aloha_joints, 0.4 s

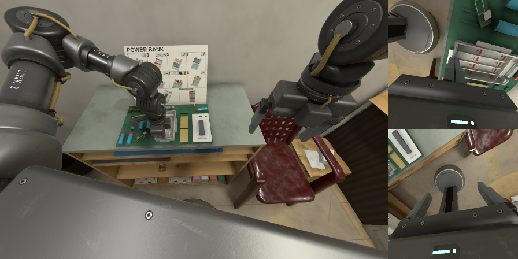R joints 153 21 -118 135 -46 39 -155, 338 -147 1171, 0 0 -100, 0 -100 0, 110. L joints 104 32 -116 130 -69 -2 110, 404 220 927, 0 0 -100, 97 26 0, 1. Torso joints 744. Base. Camera 122 15 1430, 57 12 -81, 21 -98 0
[1.817, 0.558, -2.017, 2.275, -1.199, -0.039, 1.922, 0.01, 2.664, 0.372, -2.058, 2.360, -0.802, 0.685, -2.702, 1.00, 0.744, 0.000, 0.000, 0.000]

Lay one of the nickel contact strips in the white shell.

[1.814, 0.556, -2.018, 2.276, -1.199, -0.043, 1.926, 0.10, 2.665, 0.372, -2.058, 2.361, -0.802, 0.685, -2.702, 1.00, 0.744, 0.000, 0.000, 0.000]
